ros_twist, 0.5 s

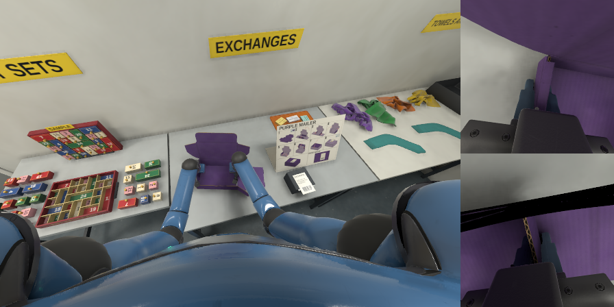R 509 -77 17, 14 -1 -99, -10 -100 0, 16. L 548 154 23, 40 -3 -92, -9 -100 0, 13. Base. Camera 93 -6 873, 55 -4 -83, -7 -100 0

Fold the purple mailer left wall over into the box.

right_twist: {linear: {x: 0.000, y: 0.000, z: 0.002}, angular: {x: 0.00, y: 0.01, z: 0.01}}
right_gripper: {position: 0.026}
left_twist: {linear: {x: 0.000, y: 0.000, z: 0.000}, angular: {x: 0.00, y: 0.00, z: 0.00}}
left_gripper: {position: 0.003}
cmd_vel: {linear: {x: 0.000, y: 0.000}, angular: {z: 0.000}}
